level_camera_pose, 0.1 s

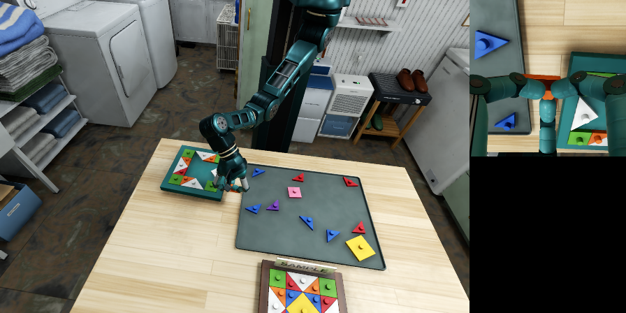R 13 656 473, 1 100 -1, -79 1 61, 9, tips 0 -12 135, 11 6 136, -11 6 136. Base. Camera 732, 3 73 69, 100 -4 0
R503664368501600499421501561009t500500500i500500500m500500500 B500500500

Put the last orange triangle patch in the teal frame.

R493665378501600500421501561000t500512491i483490485m517490486
